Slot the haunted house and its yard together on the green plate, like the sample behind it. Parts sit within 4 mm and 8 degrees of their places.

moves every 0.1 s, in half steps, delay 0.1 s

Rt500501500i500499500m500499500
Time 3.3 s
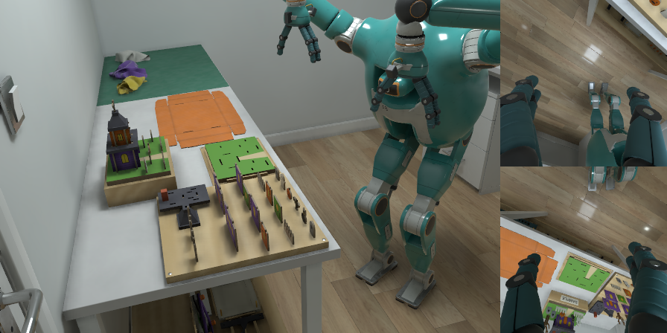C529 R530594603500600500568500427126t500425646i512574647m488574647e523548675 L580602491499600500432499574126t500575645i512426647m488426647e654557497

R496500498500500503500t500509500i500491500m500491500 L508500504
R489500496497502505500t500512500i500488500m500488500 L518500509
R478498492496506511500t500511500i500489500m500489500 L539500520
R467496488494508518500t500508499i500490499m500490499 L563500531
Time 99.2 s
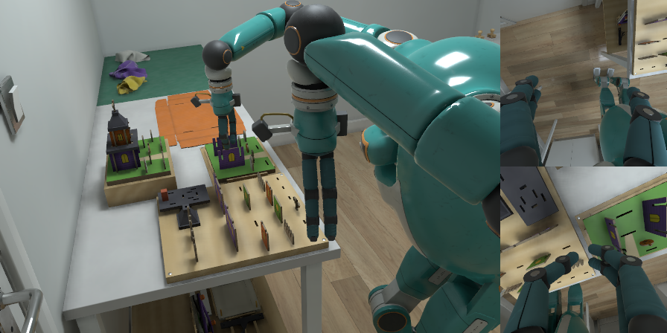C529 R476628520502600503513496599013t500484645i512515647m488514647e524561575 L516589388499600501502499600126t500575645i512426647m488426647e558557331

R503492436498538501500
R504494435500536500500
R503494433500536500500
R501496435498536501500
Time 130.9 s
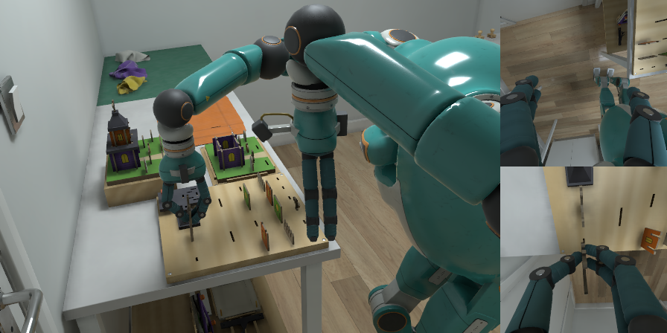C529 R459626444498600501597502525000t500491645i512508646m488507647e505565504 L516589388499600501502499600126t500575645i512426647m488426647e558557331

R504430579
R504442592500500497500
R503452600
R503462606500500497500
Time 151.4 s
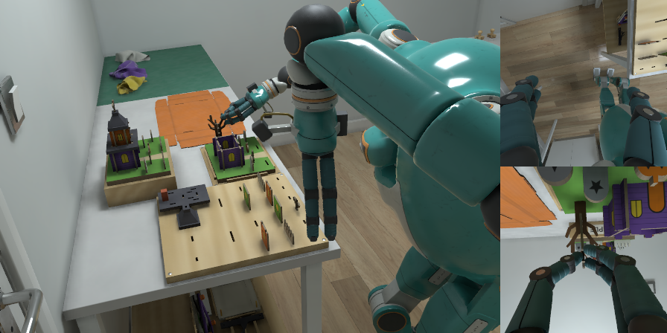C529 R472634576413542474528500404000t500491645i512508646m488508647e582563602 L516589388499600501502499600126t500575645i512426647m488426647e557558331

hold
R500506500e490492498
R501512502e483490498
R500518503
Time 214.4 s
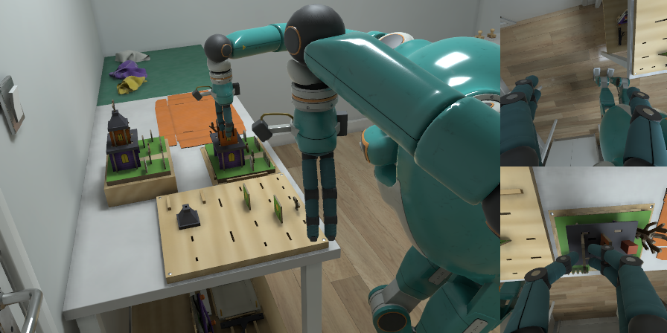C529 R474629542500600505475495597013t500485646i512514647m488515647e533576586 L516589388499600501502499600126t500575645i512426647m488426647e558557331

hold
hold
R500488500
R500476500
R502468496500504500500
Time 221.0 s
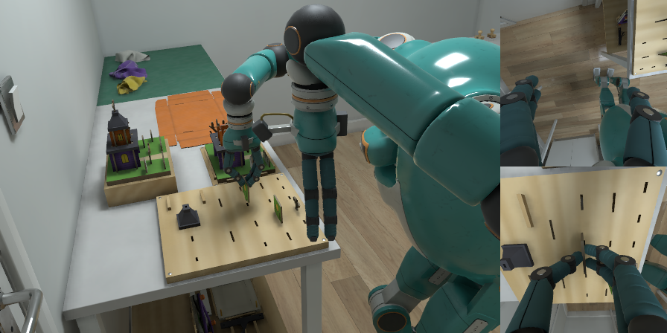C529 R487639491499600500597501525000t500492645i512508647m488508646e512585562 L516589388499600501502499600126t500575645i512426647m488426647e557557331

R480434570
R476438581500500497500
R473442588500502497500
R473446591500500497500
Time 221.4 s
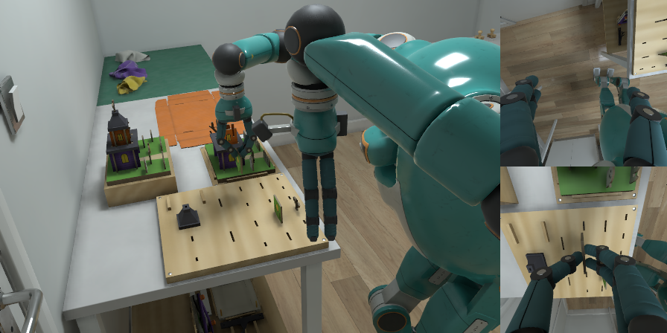C529 R482624507501600500597499525000t500492645i512508647m488508646e519576573 L516589388499600501502499600126t500575645i512426647m488426647e557557331

R473452594500500497500
R471456595502500496500
R473464591e528474526
R474472585502500499500
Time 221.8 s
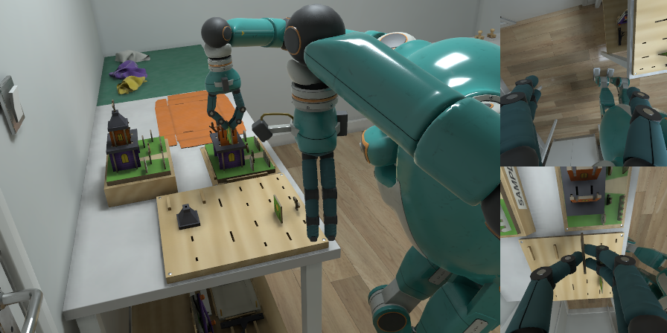C529 R476613527503600501597497525000t500492645i512508647m488508646e526571580 L516589388499600501502499600126t500575645i512426647m488426647e557557331

R478484574
R480494565502500499500
R484508551
R489516534502502499500
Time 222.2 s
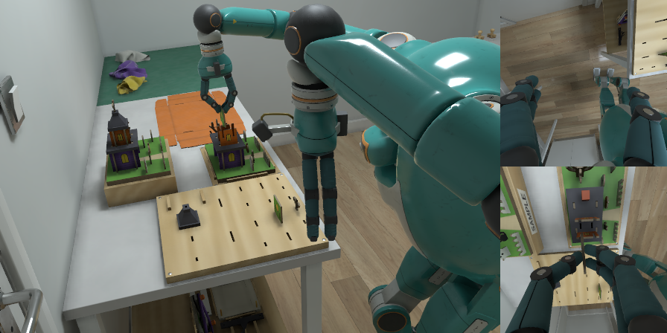C529 R471610541504600501597496525000t500492645i512508647m488508646e529569582 L516589388499600501502499600126t500575645i512426647m488426647e557557331

R494518518
R498514507
hold
R500502500
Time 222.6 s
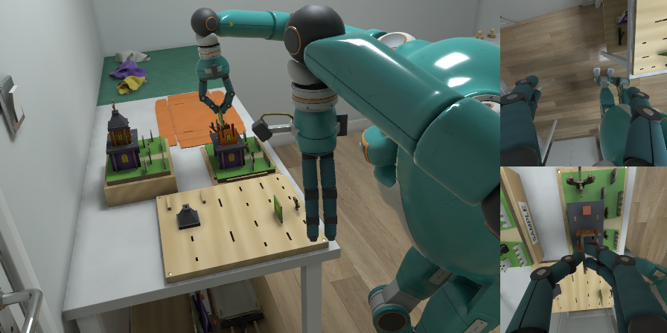C529 R470614546505600501597495524000t500492645i512508647m488508646e530570584 L516589388499600501502499600126t500575645i512426647m488426647e557557331

hold
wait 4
R500502500
R500504500
R500506500500500503500
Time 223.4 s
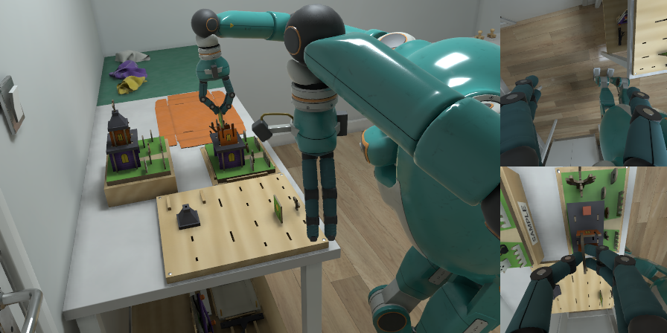C529 R470614546505600502597495524000t500492645i512508647m488508646e530571584 L516589388499600501502499600126t500575645i512426647m488426647e557557331

R500508500500502503500
R500506500
R500506500
R499512498
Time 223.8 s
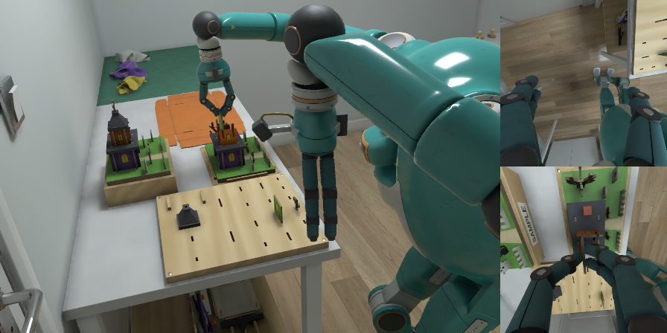C529 R470615546504600501597496523000t500492645i512508647m488508646e531571584 L516589388499600501502499600126t500575645i512426647m488426647e557557331

R500520500
R500524500498500501500
R498524501
R498518501
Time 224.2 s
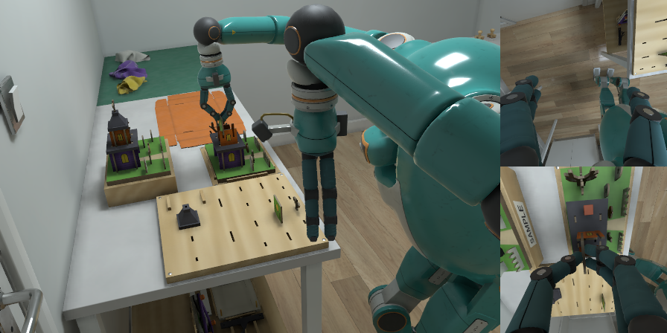C529 R470620546503600501597497523000t500492645i512508647m488508646e532573585 L516589388499600501502499600126t500575645i512426647m488426647e557557331

R500512500
R500510500
R500510500
R500508500
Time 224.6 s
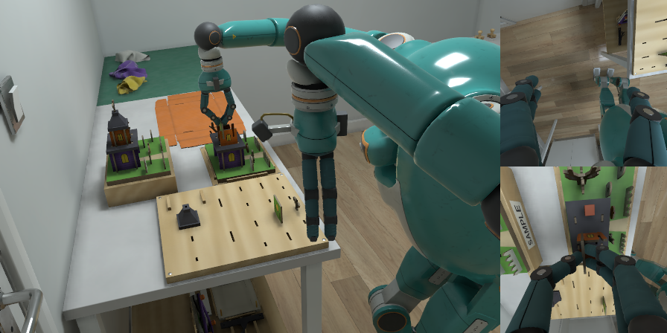C529 R470623546503600501597497523000t500492645i512508647m488508646e532574585 L516589388499600501502499600126t500575645i512426647m488426647e557557331

R500506500
hold
hold
R500500500
hold
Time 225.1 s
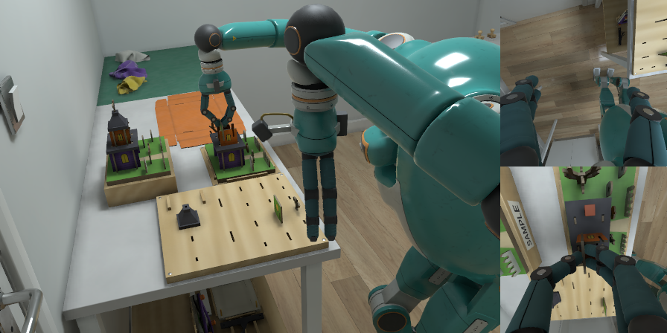C529 R470624546503600501597497523000t500492645i512508647m488508646e532574585 L516589388499600501502499600126t500575645i512426647m488426647e557557331

hold
R500504500
R502506499
R502506499
R500504500t500506498i500495498m500495498
Rt500502499i500498499m500498499
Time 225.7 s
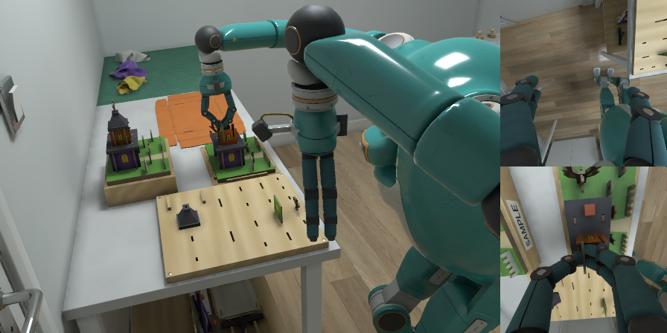C529 R470625546503600501597497523000t500492645i512508647m488508646e532575585 L516589388499600501502499600126t500575645i512426647m488426647e557557331

R500502500t500499500i500501500m500501500
Rt500498500i500502500m500502500
R500502500t500497500i500504500m500503500
Rm500503500
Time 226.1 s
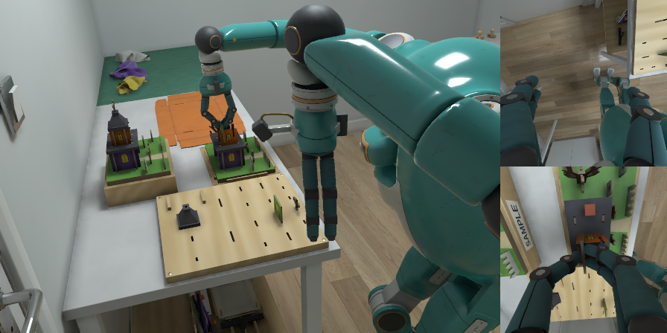C529 R470625546503600501597497523003t500489646i512508646m488510647e532575585 L516589388499600501502499600126t500575645i512426647m488426647e557557331

Ri500504501m500502500
Ri500504501
Ri500504501
hold
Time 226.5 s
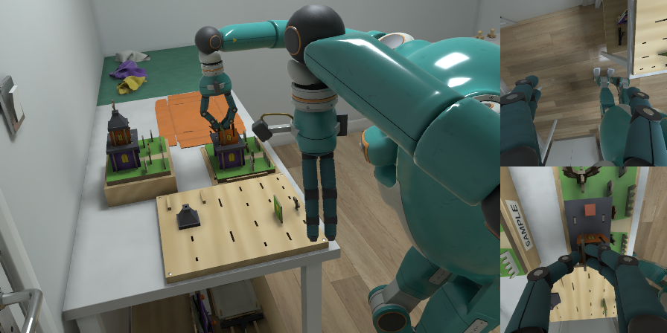C529 R470625546503600501597497523006t500487646i512510646m488512647e532575585 L516589388499600501502499600126t500575645i512426647m488426647e557557331

Ri500504501
hold
hold
R501494502500498503500i500504502
R503486500499498506500
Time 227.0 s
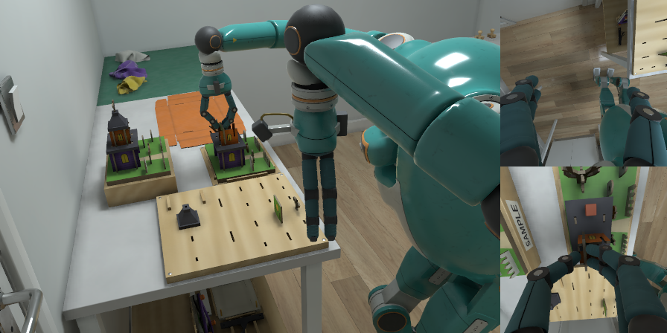C529 R470625546503600501597497523007t500487646i512512646m488512647e532575585 L516589388499600501502499600126t500575645i512426647m488426647e557557331

R503482500499498506500i500501501
R502486499498498504500t500499500i500499499
R500492500i500498499
hold
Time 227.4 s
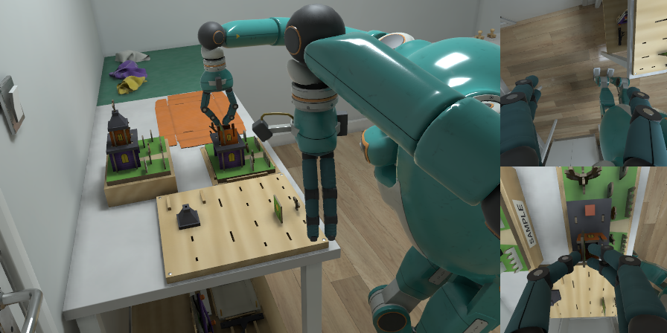C529 R470622546500600500597500525009t500487646i512514648m488512647e533573586 L516589388499600501502499600126t500575645i512426647m488426647e557557331

hold
hold
Rt500506500i500494500m500495500
hold
Rt500506500i500494500m500495500
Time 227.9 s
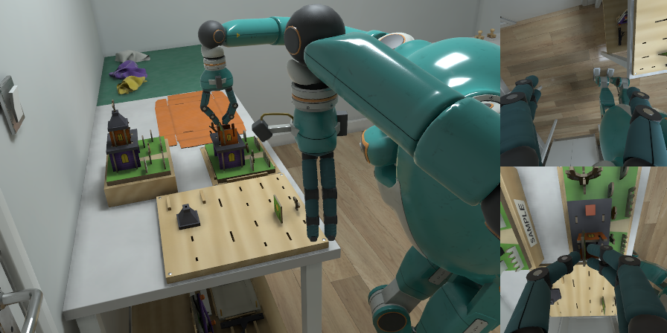C529 R470622546499600500597501525007t500487646i512512647m488512647e534573587 L516589388499600501502499600126t500575645i512426647m488426647e557557331

Rt500505500i500494500m500495500
Rt500504499i500497499m500497499
Rt500505497i500496498m500496498
Rt500504498m500497499
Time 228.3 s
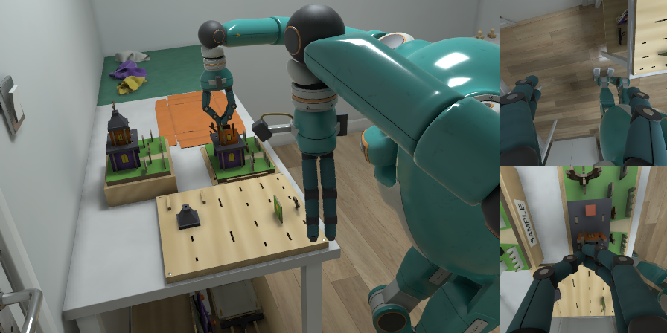C529 R470622546499600500597501525000t500496645i512505646m488505646e534573587 L516589388499600501502499600126t500575645i512426647m488426647e557557331

Rt500504498i500496499m500497499
Rt500503500i500498500m500498500
R500502500t500503499
R500506500i500498499
R500508500t500502499i500498499
R500508500
hold
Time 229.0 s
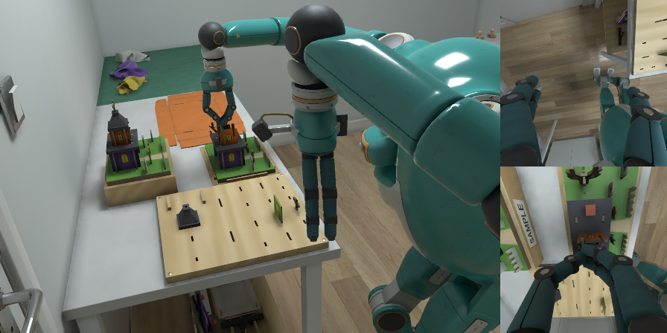C529 R470623546500600500597501525000t500496645i512505647m488505647e534574587 L516589388499600501502499600126t500575645i512426647m488426647e557557331

R502504499
hold
R501502502
hold
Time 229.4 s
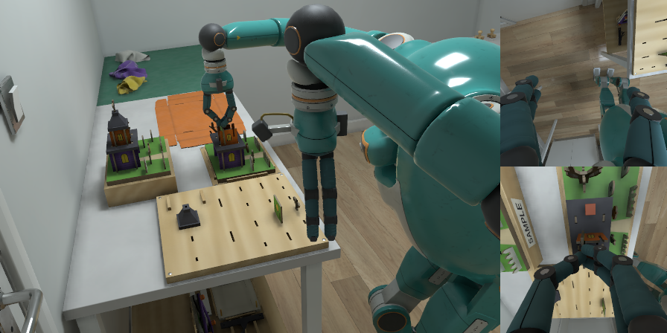C529 R470623546500600500597501525000t500495645i512505647m488505647e534574587 L516589388499600501502499600126t500575645i512426647m488426647e557557331

R501500502
hold
R500502500
R499504498
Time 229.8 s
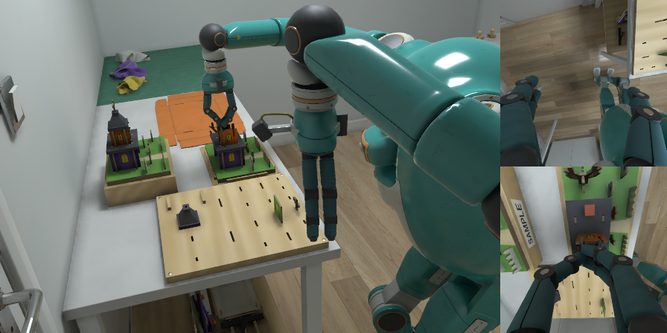C529 R471623546499600500597501525000t500495645i512505647m488505647e534574587 L516589388499600501502499600126t500575645i512426647m488426647e557557331

R497504500
R497502500
hold
hold
hold
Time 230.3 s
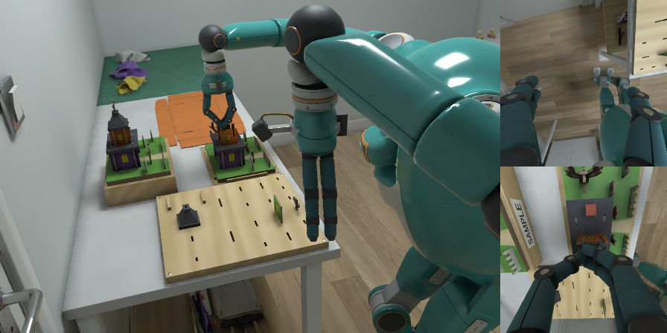C529 R470624546500600500597501525000t500495645i512505647m488505647e534574587 L516589388499600501502499600126t500575645i512426647m488426647e557557331

R500498500
R500494500
R500490500
R500488500
R500490500
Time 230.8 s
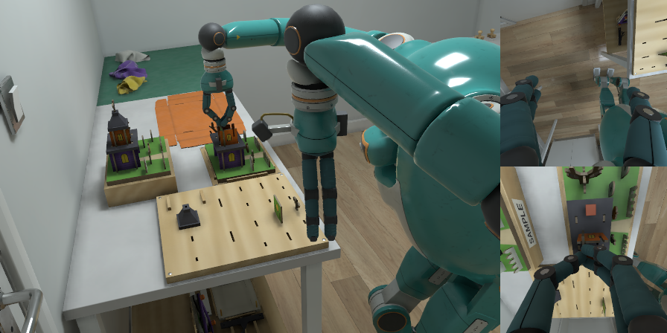C529 R470623546499600500597501525000t500495645i512505647m488505647e534574587 L516589388499600501502499600126t500575645i512426647m488426647e557557331

R500494500
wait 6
Rt500498500i500501500m500502500
Rt500492500i500507500m500506500
Rt500490500i500509500m500509500
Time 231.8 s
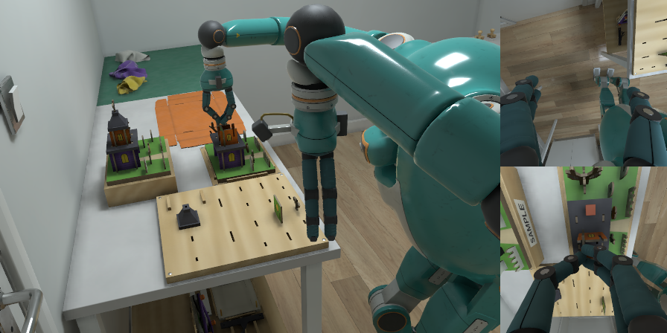C529 R470622546499600500597501525000t500495645i512505647m488505647e533573587 L516589388499600501502499600126t500575645i512426647m488426647e557557331

Rt500491500i500509500m500508500
hold
hold
Ri500501500
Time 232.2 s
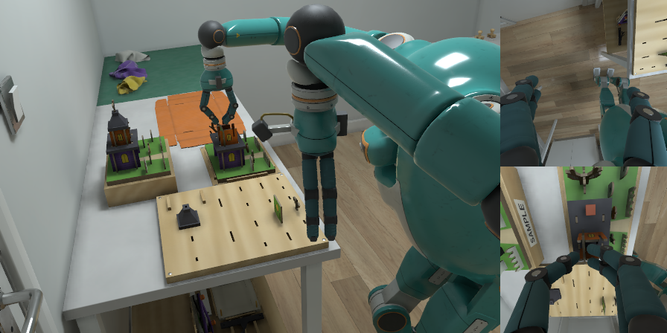C529 R470622546499600500597501525011t500485645i512514646m488514646e533573587 L516589388499600501502499600126t500575645i512426647m488426647e557557331

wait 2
R505492493
R511486481
R522484457
R531490434
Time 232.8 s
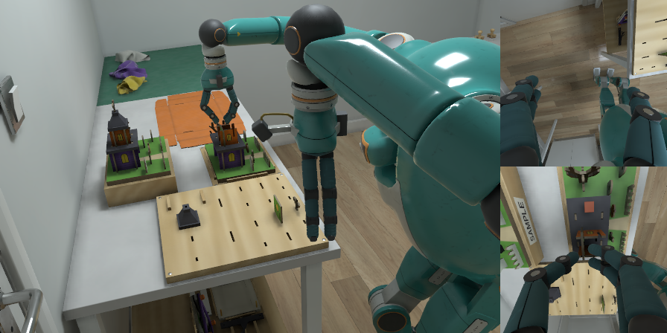C529 R471620544499600500597501525013t500484645i512515647m488514646e533573586 L516589388499600501502499600126t500575645i512426647m488426647e557557331

R539498417
R544504408
R546508407e472502474
R547514406e467502468
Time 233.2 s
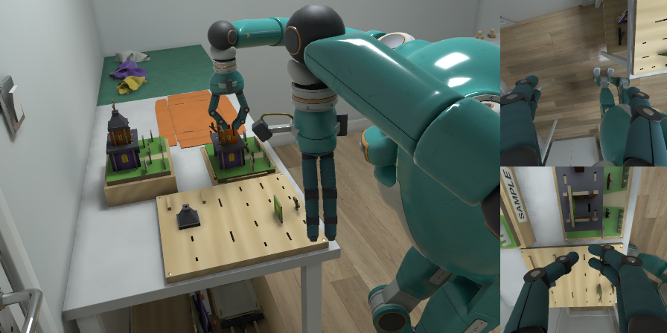C529 R480619525499600500597501525013t500484645i512515647m488514646e528573582 L516589388499600501502499600126t500575645i512426647m488426647e557557331

R546518407
R546520407
R544520408
R545524410
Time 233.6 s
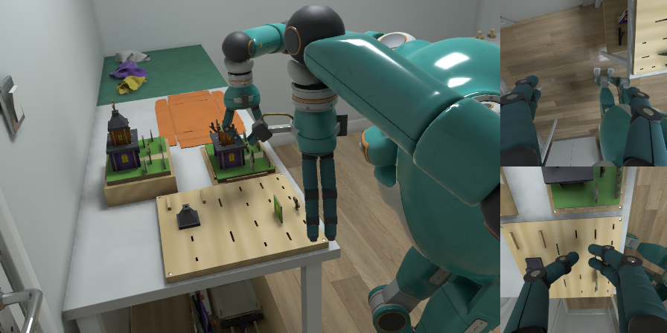C529 R490623505499600500597501525013t500484645i512515647m488514646e519576573 L516589388499600501502499600126t500575645i512426647m488426647e557557331

R545528410
R544532411
R540536416502500499500
R538538426
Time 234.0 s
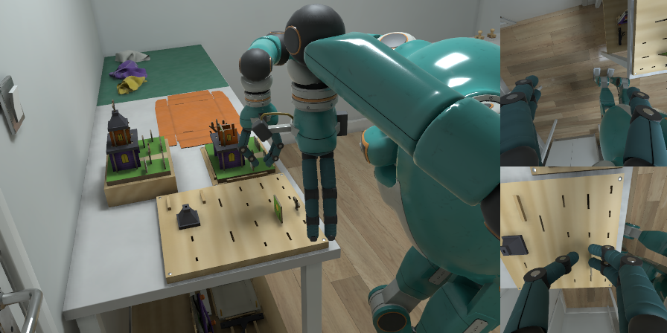C529 R499629488499600500597501525013t500484645i512515647m488514646e512579562 L516589388499600501502499600126t500575645i512426647m488426647e557557331

R529540441
R519538459
R511530478
R504520492
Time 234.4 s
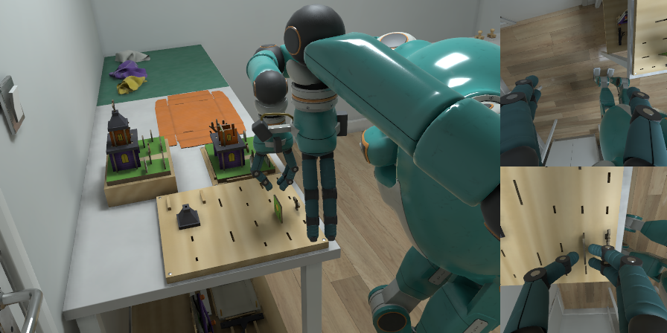C529 R505637475499600501597501525013t500484645i512515647m488514646e507585550 L516589388499600501502499600126t500575645i512426647m488426647e557557331

R502510499
R500504500
hold
hold
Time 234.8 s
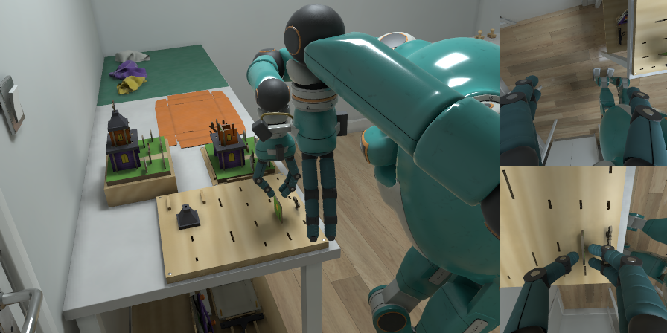C529 R506640474499600501597501525013t500484645i512515647m488514646e507587549 L516589388499600501502499600126t500575645i512426647m488426647e557557331

hold
R500508500
R499516498
R500524497
R500526500498500501500
R500520500
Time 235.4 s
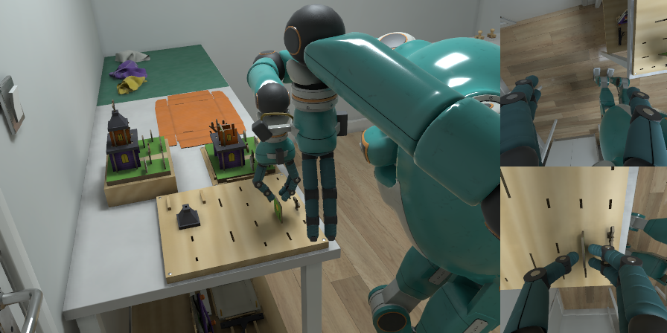C529 R506643474499600501597501525013t500484645i512515647m488514646e507588549 L516589388499600501502499600126t500575645i512426647m488426647e557557331

R500512500
R500506500
hold
R500500500
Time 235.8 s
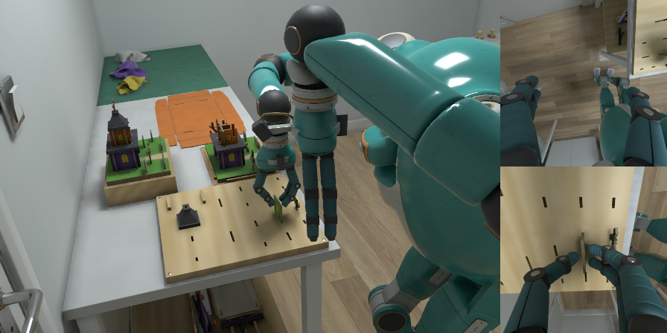C529 R506646474499600500597501525013t500484645i512515647m488514646e507590550 L516589388499600501502499600126t500575645i512426647m488426647e557557331

Rt500504500i500496500m500496500
Rt500505500i500495500m500495500
Ri500495500
Rt500505500i500495500m500495500
Rt500505500i500495500m500495500
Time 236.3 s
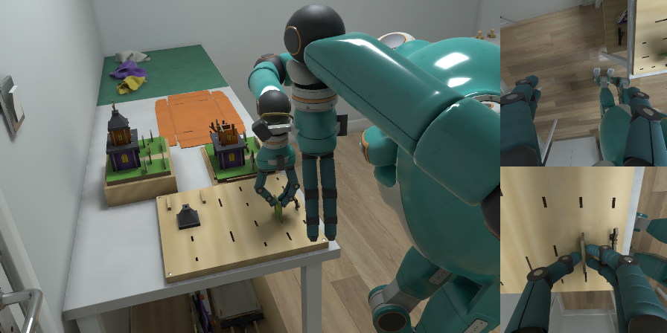C529 R506646474499600500597501525004t500489645i512510647m488510647e507590550 L516589388499600501502499600126t500575645i512426647m488426647e557557331

Ri500495500m500495500
Rt500502499i500498499m500498499
Rt500505497i500496498m500496498
Rt500508496i500494497m500494497
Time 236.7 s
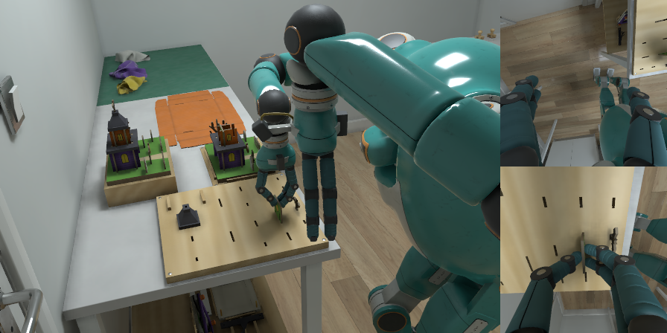C529 R506646474498600500597501525001t500490646i512508647m488508647e507590550 L516589388499600501502499600126t500575645i512426647m488426647e557557331

Rt500509496i500494497m500494497
Rt500509496i500493497m500493497
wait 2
R500492500
R500482500
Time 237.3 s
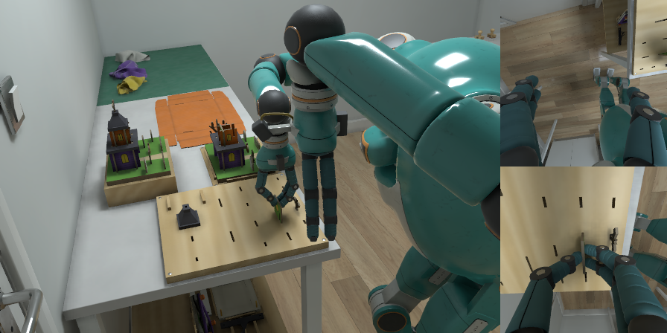C529 R506646474499600500597501525000t500491645i512508647m488508647e507590550 L516589388499600501502499600126t500575645i512426647m488426647e557557331

R498468504
R496458511
R490450529
R482446548500500497500
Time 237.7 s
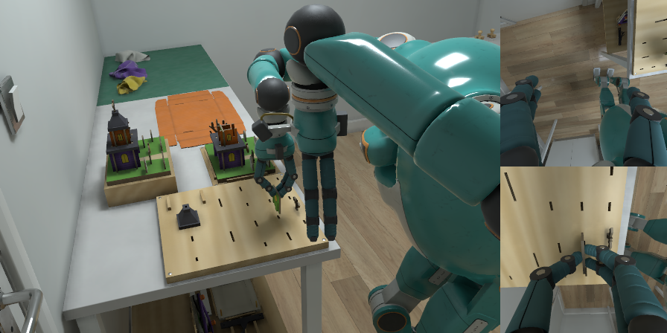C529 R505638476498600500597502525000t500491645i512508647m488508647e507587550 L516589388499600501502499600126t500575645i512426647m488426647e557557331

R474444567
R469446579
R466450586500500497500
R466454589e544464567
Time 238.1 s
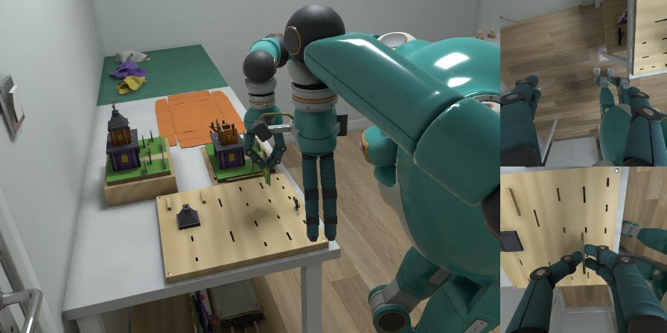C529 R499625493500600500597500525000t500491645i512508647m488508647e514578566 L516589388499600501502499600126t500575645i512426647m488426647e557557331

R465458590
R464460593502500499500
R464464593
R464466593502500499500
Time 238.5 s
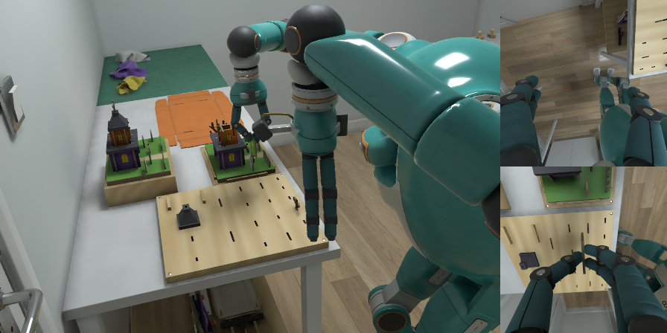C529 R491617513502600500597498525000t500491645i512508647m488508647e524572578 L516589388499600501502499600126t500575645i512426647m488426647e558557331

R464470593
R464474593502500499500
R465480590
R467486583502502499500
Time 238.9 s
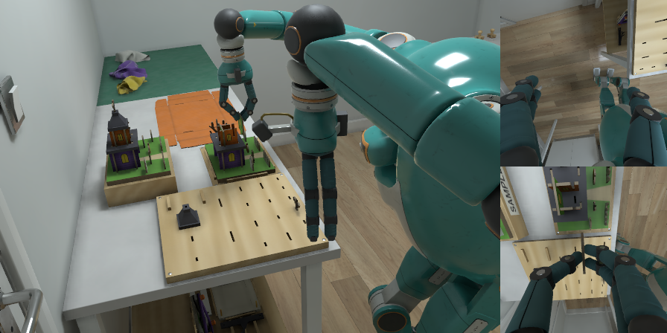C529 R484611530503600501597497525000t500491645i512508647m488508647e531570584 L516589388499600501502499600126t500575645i512426647m488426647e557557331

R471494569502502499500
R476500560502500499500
R482510545
R488516533
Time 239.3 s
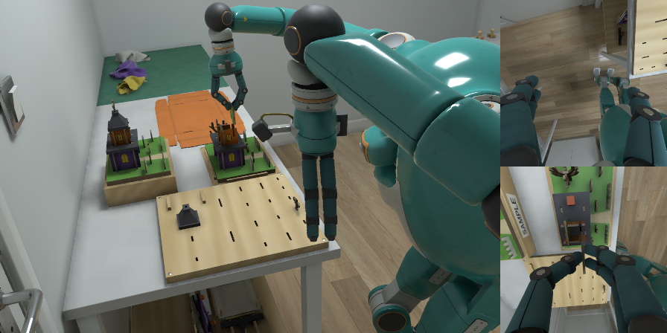C529 R478611546505600501597495524000t500491645i512508647m488508647e536569588 L516589388499600501502499600126t500575645i512426647m488426647e557557331

R494516518
R496512508
hold
hold
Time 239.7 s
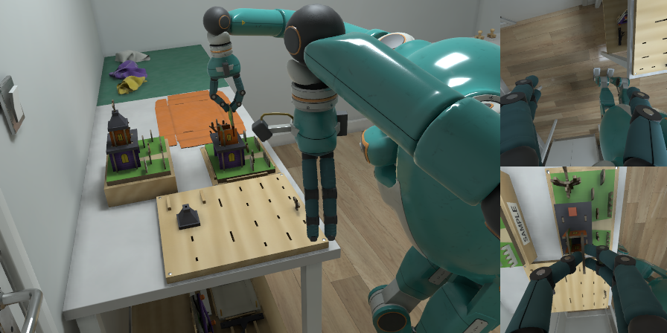C529 R477614548504600501597495524000t500491645i512508647m488508647e536570588 L516589388499600501502499600126t500575645i512426647m488426647e557557331

hold
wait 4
R500504500
R502506499
R502508499498498501500
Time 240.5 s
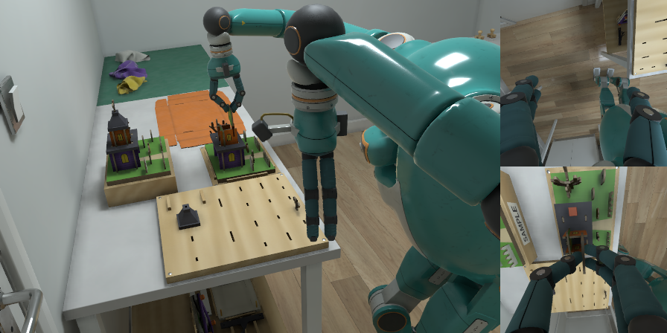C529 R477614548504600501597496524000t500491645i512508647m488508647e536570588 L516589388499600501502499600126t500575645i512426647m488426647e557557331

R501508502500496503500
R501506502
R502506499
R500512500498500501500
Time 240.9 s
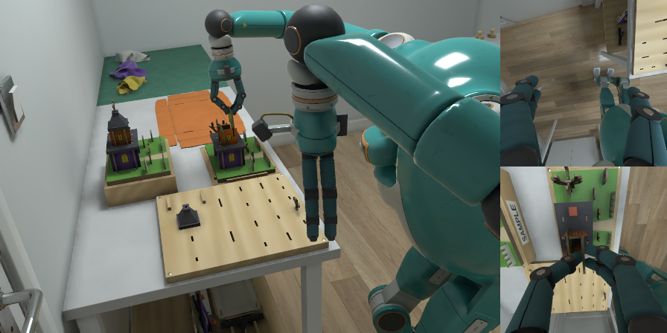C529 R477616548503600501597497526000t500491645i512508647m488508647e537571589 L516589388499600501502499600126t500575645i512426647m488426647e557557331

R500520500
R501524502
R501524502
R498518501
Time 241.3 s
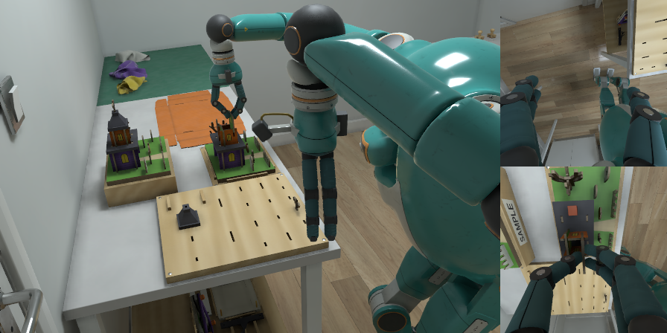C529 R478619548503600500596497526000t500491645i512508647m488508647e538572590 L516589388499600501502499600126t500575645i512426647m488426647e557557331

R500512500
R500510500
R500510500
R500508500
